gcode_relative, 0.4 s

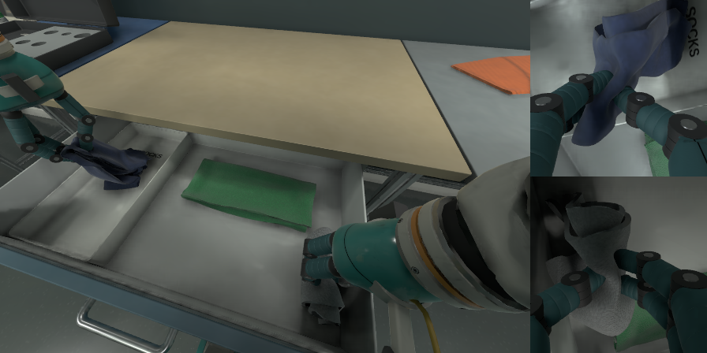R 235 -45 104, 0 26 -97, 0 97 26, 5, tips 0 -18 144, 12 4 147, -12 4 147. L 327 419 137, -3 1 -100, 94 -34 -3, 5, tips 0 4 146, 12 -12 151, -12 -25 146. Base. Head 15 54. Camera 179 19 373, 57 15 -81, 26 -97 0

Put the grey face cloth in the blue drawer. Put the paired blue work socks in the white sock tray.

T1 G91 G1 X0.0 Y29.3 Z-32.6 A-5.4 B-0.1 C0.0 S0.0
T2 G91 G1 X-36.8 Y0.2 Z-43.8 A-0.3 B4.1 C0.0 S0.0
